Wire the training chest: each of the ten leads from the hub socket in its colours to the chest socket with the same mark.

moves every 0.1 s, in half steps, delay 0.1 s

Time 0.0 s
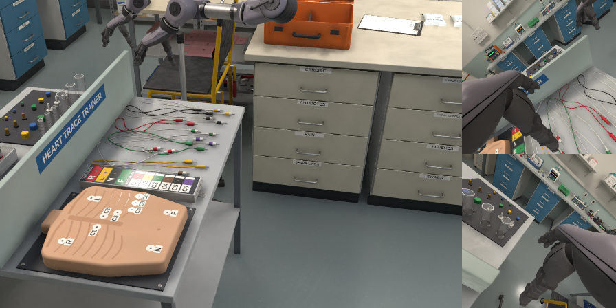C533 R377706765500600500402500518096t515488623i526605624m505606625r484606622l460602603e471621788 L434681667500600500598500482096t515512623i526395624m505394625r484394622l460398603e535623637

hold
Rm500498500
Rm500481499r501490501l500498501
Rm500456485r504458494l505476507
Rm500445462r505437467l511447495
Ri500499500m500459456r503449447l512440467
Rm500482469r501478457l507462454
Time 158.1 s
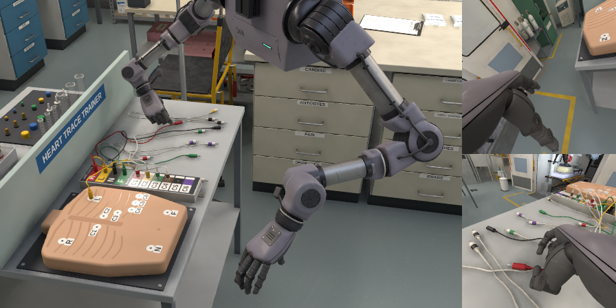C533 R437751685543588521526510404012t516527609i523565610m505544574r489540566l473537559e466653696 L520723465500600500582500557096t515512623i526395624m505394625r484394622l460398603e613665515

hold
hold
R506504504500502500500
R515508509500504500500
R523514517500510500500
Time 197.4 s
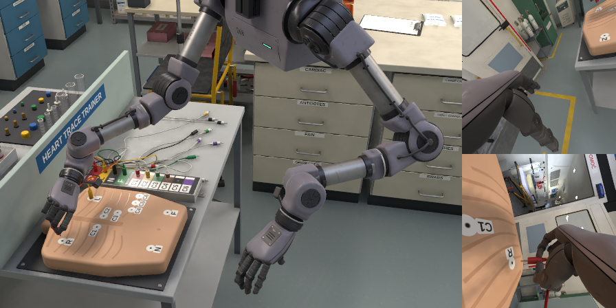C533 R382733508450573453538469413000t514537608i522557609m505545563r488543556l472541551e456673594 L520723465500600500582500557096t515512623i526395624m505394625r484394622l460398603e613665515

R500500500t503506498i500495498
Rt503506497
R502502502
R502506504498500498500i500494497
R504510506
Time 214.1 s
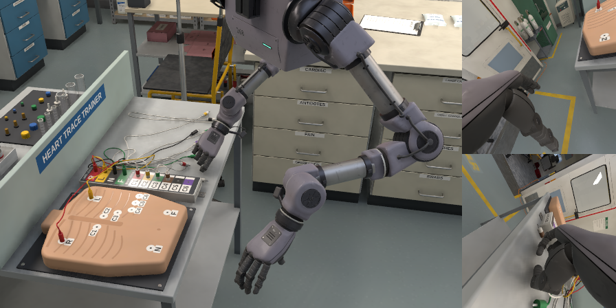C533 R472757617448585499484489402011t515527608i522564610m505544566r488542558l473539553e548659668 L520723465500600500582500557096t515512623i526395624m505394625r484394622l460398603e613665515

Rm500500505r500499505l500499504
Rr500499504l500499503
hold
Rl500500501
Rl500500501
Rm500500501
hold
R500500498
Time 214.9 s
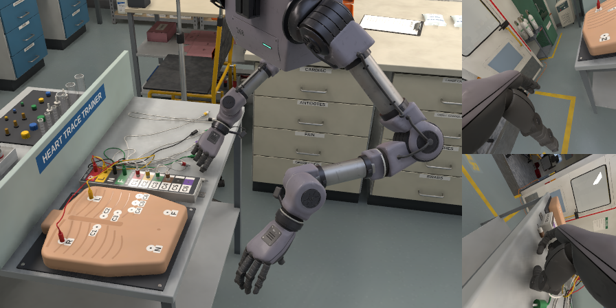C533 R472757617448585499484489402012t516527608i523565610m505543574r489540565l473538559e548659668 L520723465500600500582500557096t515512623i526395624m505394625r484394622l460398603e613665515

hold
hold
hold
R500490500
R500476500
R500456500500498498500
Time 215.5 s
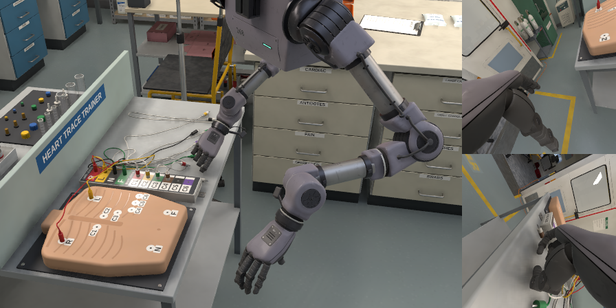C533 R472757617448585499484489402012t516527608i523565610m505543574r489540565l473538560e549658668 L520723465500600500582500557096t515512623i526395624m505394625r484394622l460398603e613665515

R496442498500496496500
R490444497503488488500
R482458497507482480500
R476476498508480473500
R476486496508478471500
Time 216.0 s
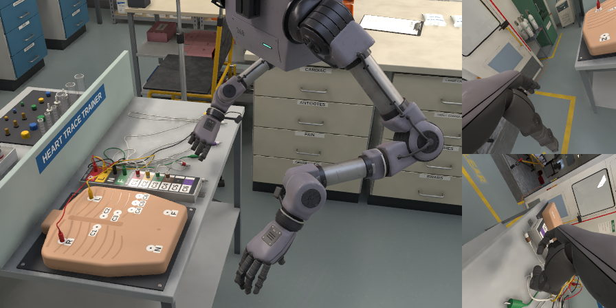C533 R470745616456590497491492401012t516527608i523565610m505543574r489540565l473538560e550655671 L520723465500600500582500557096t515512623i526395624m505394625r484394622l460398603e613665515

R476490496508478471500
R476490496508476471500
R476490496508476471500
R476490494508476471500
R476492494506478472500
